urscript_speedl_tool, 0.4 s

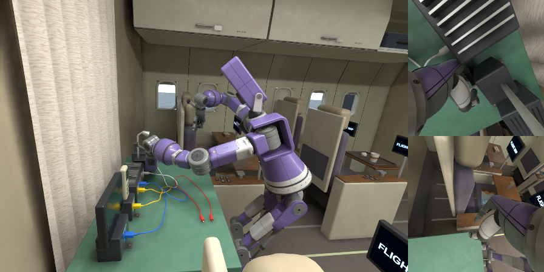R -41 375 1382, -29 93 -25, 34 34 88, 13, tips 15 27 124, 15 67 125, 6 44 74, -10 40 66. L -284 531 1120, -19 42 89, -5 -91 42, 0, tips 14 -37 105, 18 -57 108, 7 -45 63, -10 -43 56. Base. Camera 569, 2 29 96, 100 -6 0

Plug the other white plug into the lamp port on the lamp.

speedl(in_tool([0.000, 0.000, 0.000, 0.00, 0.00, 0.00]), a=5) # right
rq_move(221) # right
set_thumb([0.000, 0.000, 0.000]) # right
set_index([0.000, 0.000, 0.000]) # right
set_middle([0.000, 0.000, 0.000]) # right
set_ring([0.000, 0.000, 0.000]) # right
speedl(in_tool([0.008, 0.001, 0.002, 0.00, 0.00, 0.00]), a=5) # left
rq_move(255) # left
set_thumb([0.000, 0.000, 0.000]) # left
set_index([0.000, 0.000, 0.000]) # left
set_middle([0.000, 0.000, 0.000]) # left
set_ring([0.000, 0.000, 0.000]) # left
set_base([0.000, 0.000, 0.000])
